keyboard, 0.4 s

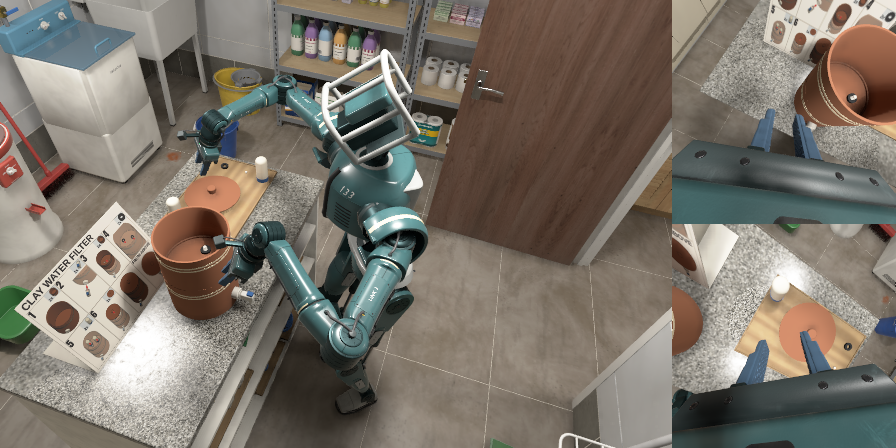R -406 1043 1218, -35 93 7, -42 -23 88, 45. L -230 965 704, -57 82 3, 5 0 100, 26. Base. Camera 2116, 4 73 68, 100 -5 0

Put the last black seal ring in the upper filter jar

R> a3 f57 w73 k3 e12 j6
